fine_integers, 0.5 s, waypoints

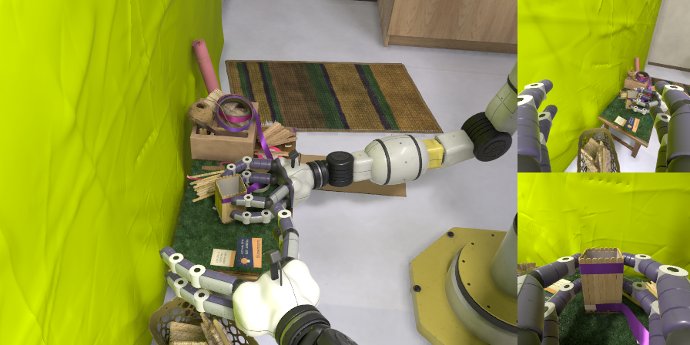R 847 171 79, 78 63 0, 63 -78 0, 67, tips 29 -50 234, 29 43 234, -29 44 234, -29 -48 235. L 703 572 388, 74 -63 -22, -65 -76 -1, 202, tips 29 117 235, 29 -117 234, -29 -117 234, -29 117 234. Camera 454 1201 1244, 21 -68 -70, -94 -33 3
84698,17054,7927,-18287,-6506,-18281,6745,2948,-4975,23419,2948,4330,23432,-2948,4445,23423,-2948,-4842,23484,70339,57201,38834,20321,-7694,16260,20170,2948,11687,23452,2948,-11690,23448,-2948,-11690,23448,-2948,11690,23448

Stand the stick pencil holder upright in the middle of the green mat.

84686,17094,7044,-18285,-6490,-18277,5289,2948,-3889,23216,2948,2535,23029,-2948,2649,23024,-2948,-2846,23082,70350,57186,38823,20321,-7693,16259,20170,2948,11688,23451,2948,-11692,23447,-2948,-11692,23447,-2948,11691,23447
